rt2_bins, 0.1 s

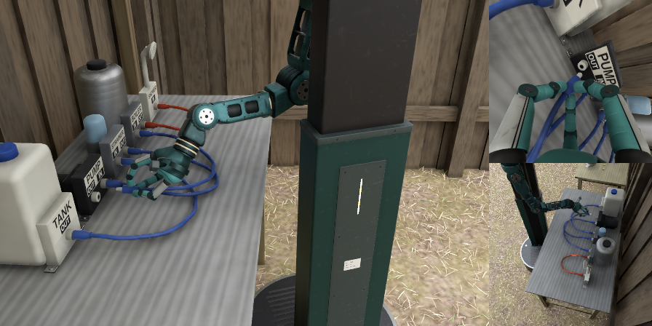R 8 516 75, 22 80 -56, 91 4 42, 15, tips 0 -16 150, 12 7 150, -15 8 151. Base. Camera -1008 478 686, 85 -20 -49, -25 -97 -3

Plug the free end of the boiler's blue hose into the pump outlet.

0 130 135 123 128 127 124 255 128 128 128 128 128 128 128 128 128 128 128 128
